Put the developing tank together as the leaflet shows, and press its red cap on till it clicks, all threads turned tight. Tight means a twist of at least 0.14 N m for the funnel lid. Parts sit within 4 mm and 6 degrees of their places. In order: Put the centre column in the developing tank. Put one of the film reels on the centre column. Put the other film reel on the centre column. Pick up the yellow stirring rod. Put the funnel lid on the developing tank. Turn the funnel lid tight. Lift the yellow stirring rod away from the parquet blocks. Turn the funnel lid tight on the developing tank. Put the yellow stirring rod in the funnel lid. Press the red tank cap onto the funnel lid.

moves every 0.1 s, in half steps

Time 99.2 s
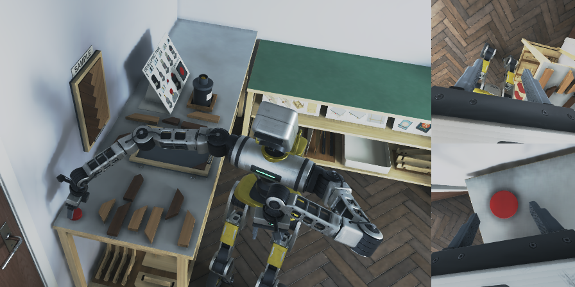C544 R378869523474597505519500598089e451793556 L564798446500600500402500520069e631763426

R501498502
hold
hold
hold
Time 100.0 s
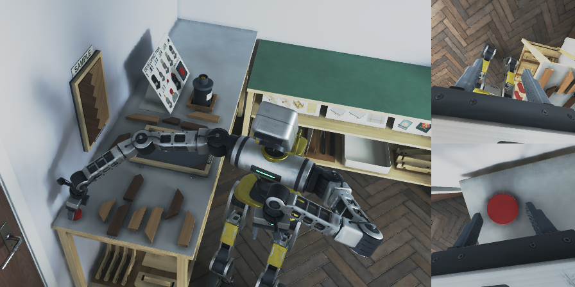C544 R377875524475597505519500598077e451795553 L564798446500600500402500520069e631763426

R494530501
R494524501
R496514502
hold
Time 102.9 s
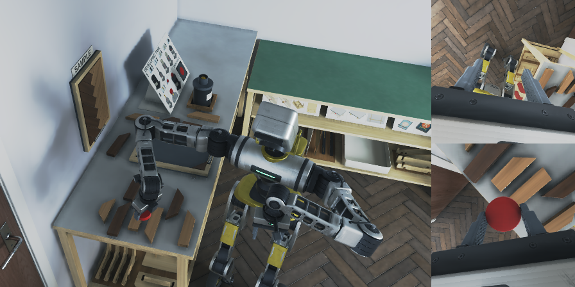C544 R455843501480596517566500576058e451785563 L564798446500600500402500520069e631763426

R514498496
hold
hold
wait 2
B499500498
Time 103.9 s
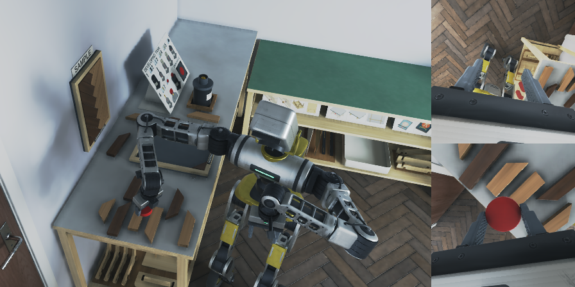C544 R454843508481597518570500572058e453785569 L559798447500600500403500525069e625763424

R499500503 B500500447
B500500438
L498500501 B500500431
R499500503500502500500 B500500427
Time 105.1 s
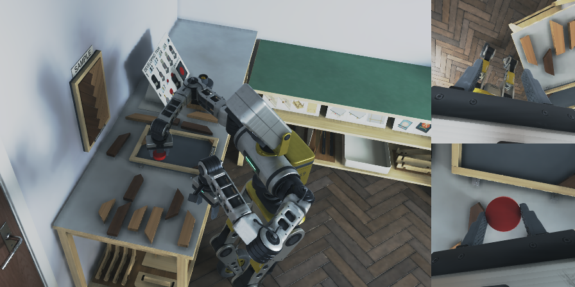C544 R462843586495597525599500517058e498785636 L513798475500600500436500577069e553763418

R499500497 B500500456
L501500498 B500500467
B500500478
B500500490
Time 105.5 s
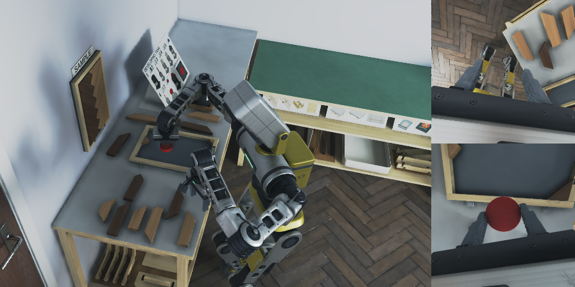C544 R468843598498597526600500507058e509785644 L507798482500600500444500583069e541763421

R499500497500498500500 L501500498
hold
hold
hold
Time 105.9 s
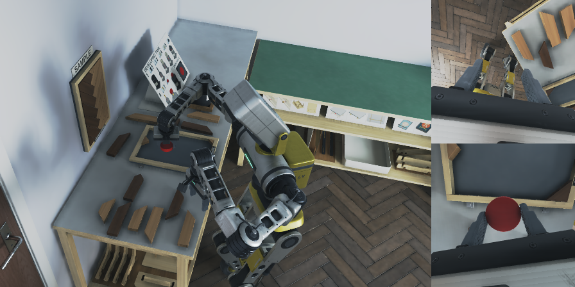C544 R469843598498597526600500507058e509785644 L507798482500600500445500583069e541763421

R513498527
R528494554
R541492576
R548490590
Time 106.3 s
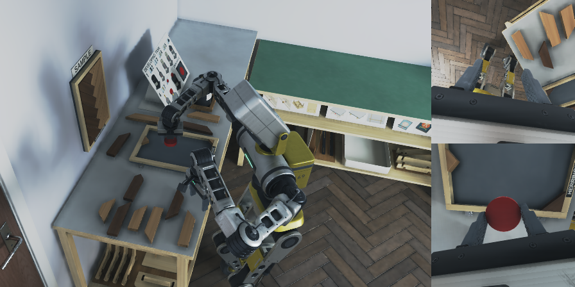C544 R473842607498597526600500507058e520785650 L507798482500600500445500583069e541763421

R550490597
R551488598
R552490596
R550490595e610508505
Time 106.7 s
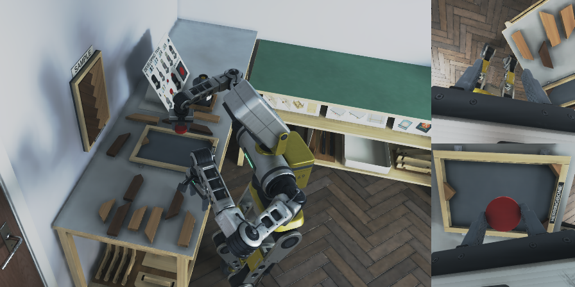C544 R484839628498597525600500507058e544785656 L507798482500600500445500583069e541763421

R550490597e604510498
R550490597e598508492
R550490597
R550488597
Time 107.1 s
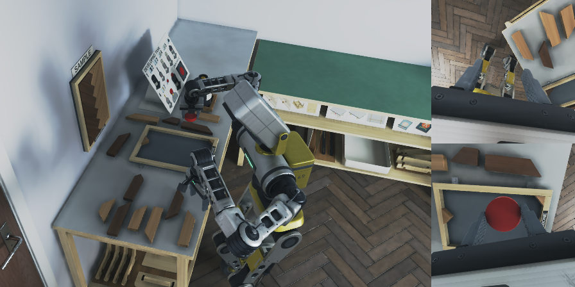C544 R495837649498597525600500507058e565787655 L507798482500600500445500583069e541763421

R550490597
R550490595e559500481
R550490595e546506482
R550488597e536504484
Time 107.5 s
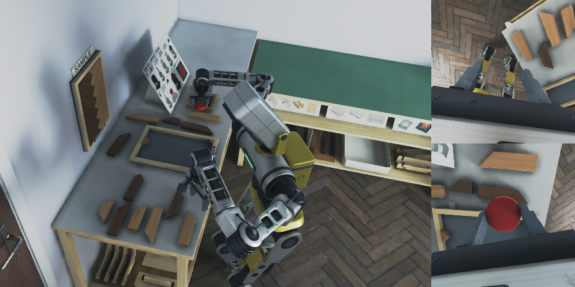C544 R506835670498597525600500507058e578787651 L507798482500600500445500583069e541763421

R550488597e534498485
R551490598e522500489
R551490598
R550490597
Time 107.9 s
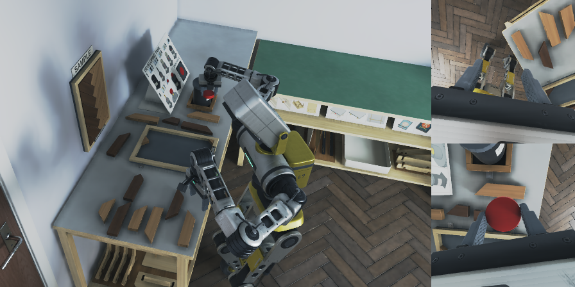C544 R516833691498597525600500507058e583786648 L507798482499600500445500583069e541763421

R550490595
R548488595e489498506
R548490595e481500510
R545490591e476498512
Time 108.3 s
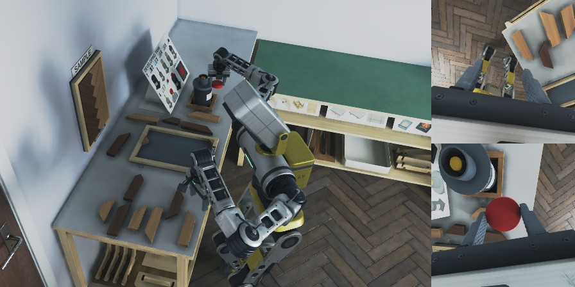C544 R527831711498597525600500507058e581786649 L507798482500600500445500583069e541763421

R537492575
R524494553
R510496528
hold
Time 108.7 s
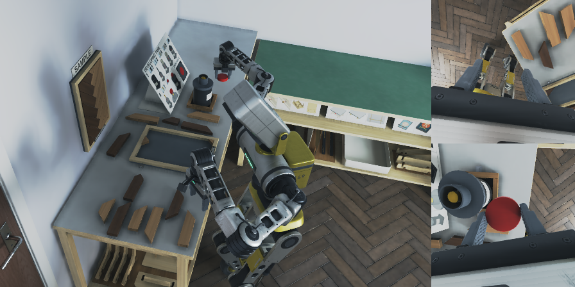C544 R533829723498597525600500507058e577784651 L507798482500600500445500583069e541763421

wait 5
R498500499
hold
hold
hold
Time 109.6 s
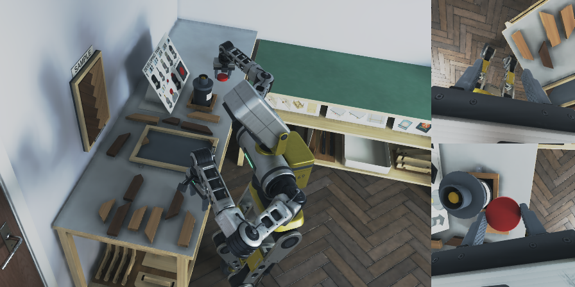C544 R533829723498597525600500507058e577784651 L507798482500600500445500583069e541763421

R480502507
R457502515
R437504524
R425504531
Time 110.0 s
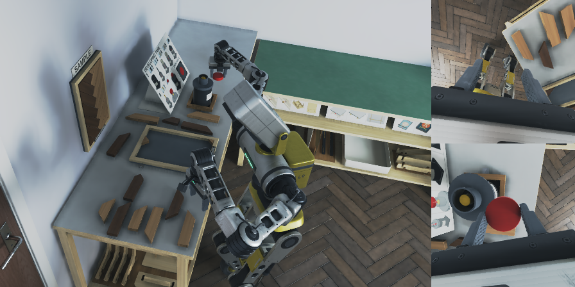C544 R525830726498597525600500507058e568784654 L507798482500600500445500583069e541763421

R421502531
R426502529
R442502522
R459504516
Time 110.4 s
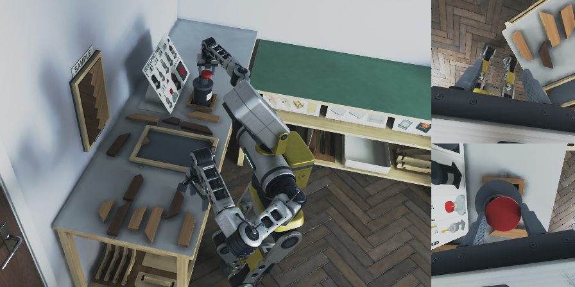C544 R510830732498597525600500507058e548783656 L507798482500600500445500583069e541763421

R479512509
R492522503
R499524502
R500520500
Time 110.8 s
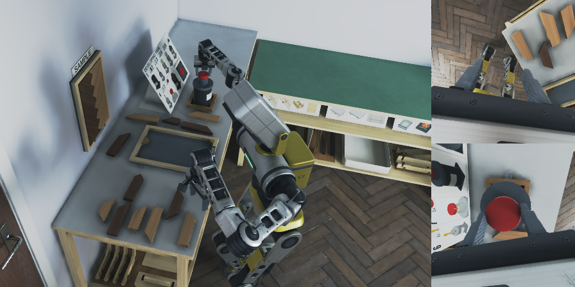C544 R507834733498597526600500507058e544784656 L507798482500600500445500583069e541763421

R500518500
R501520498
R500520500
R500516500
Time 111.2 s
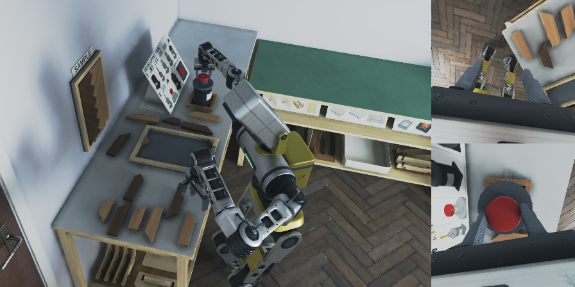C544 R507838733498597526600500507058e544785656 L507798482500600500445500583069e541763421

R500514500
hold
R500514500498500499504
hold
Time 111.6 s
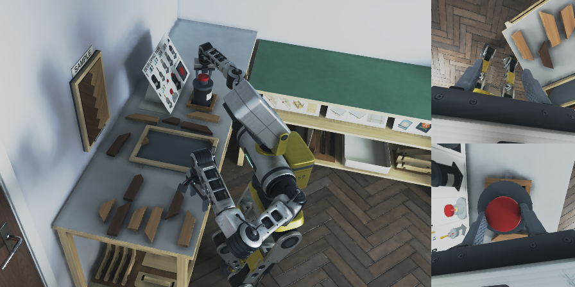C544 R507838733498596527600501507058e545785656 L507798482500600500445499583069e541763421

hold
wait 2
R499504504500500500500
hold
R499504502
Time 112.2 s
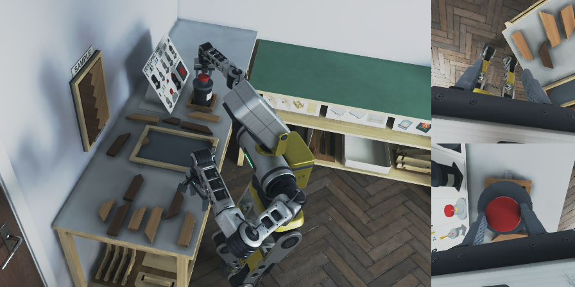C544 R507838733498596527600500507058e545785656 L507798482500600500445500583069e541763421

hold
R499502502
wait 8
R500502500500500500516
hold
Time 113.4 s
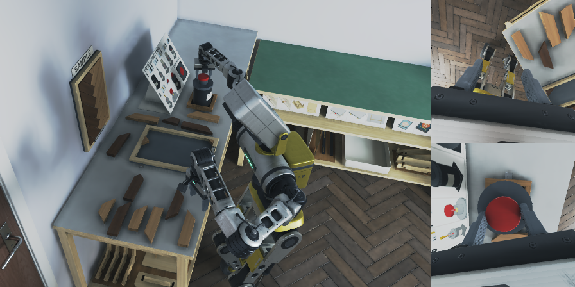C544 R507838733498596527600500507062e545785656 L507798482500600500445500583069e541763421

hold
hold
R500492500
R500478500498500499500
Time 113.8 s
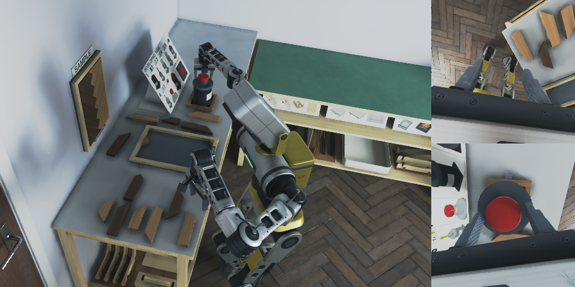C544 R507837733498596527600501507074e545785656 L507798482500600500445500583069e541763421

R501460492498500499510
R504438478
R511428466500500500520
R516436448
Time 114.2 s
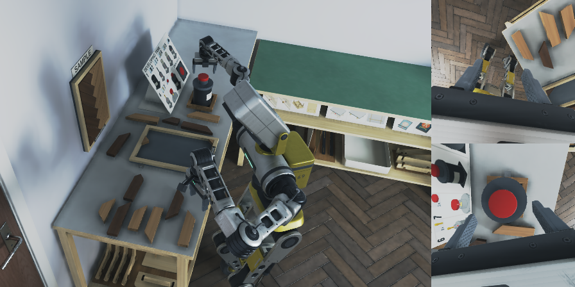C544 R508826729498597526600500507102e551780656 L507798482500600500445500583069e541763421

R517450442500500500508e571488494
R514466449e554496494
R509480467
R504492484
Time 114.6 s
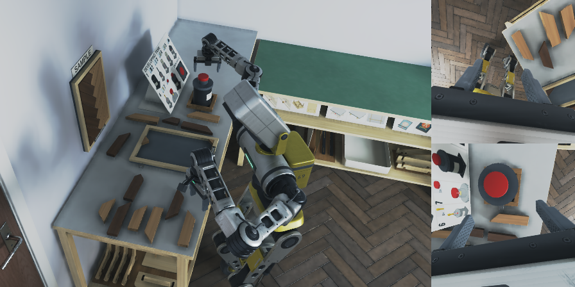C544 R511817719498596527600500507110e563778655 L507798482500600500445500583069e541763421

R501498496498500499500
hold
hold
hold
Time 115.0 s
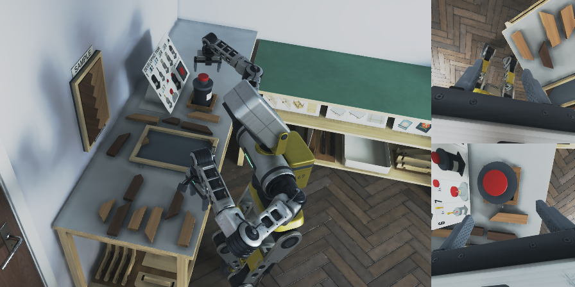C544 R511817718498597526600500507110e563778655 L507798482500600500445500583069e541763421

hold
hold
hold
hold
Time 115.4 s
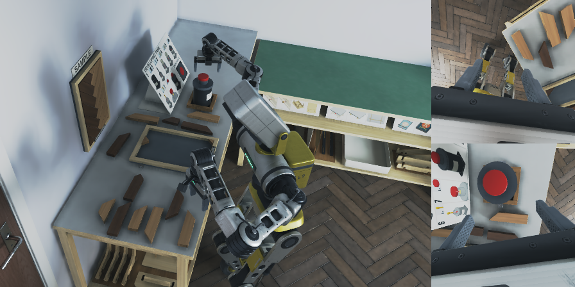C544 R511817718498597526600500507110e563778655 L507798482500600500445500583069e541763421

hold
hold
hold
hold
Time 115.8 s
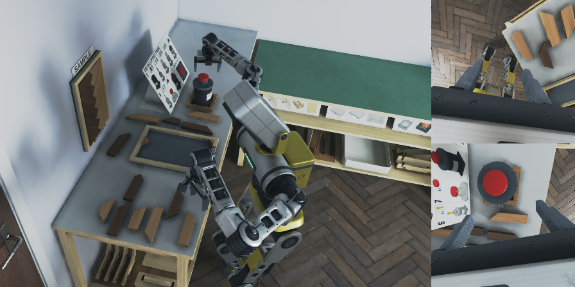C544 R511817718498597526600500507110e563778655 L507798482500600500445500583069e541763421

done
